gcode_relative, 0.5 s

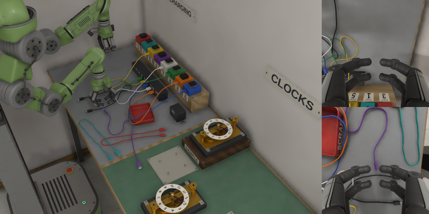R 365 -69 855, -1 -12 -99, -100 3 0, 16, tips 18 -16 131, 18 16 131, -18 16 130, -18 -16 130. L 514 225 939, -1 0 -100, 0 100 0, 15, tips 18 16 131, 18 -16 131, -18 -16 130, -18 16 130. Base. Camera -6 -1281 1966, 36 64 -68, 87 -49 -1

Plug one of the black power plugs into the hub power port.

T1 G91 G1 X-23.1 Y17.4 Z-4.5 A4.8 B-0.1 C50.3 S15.8
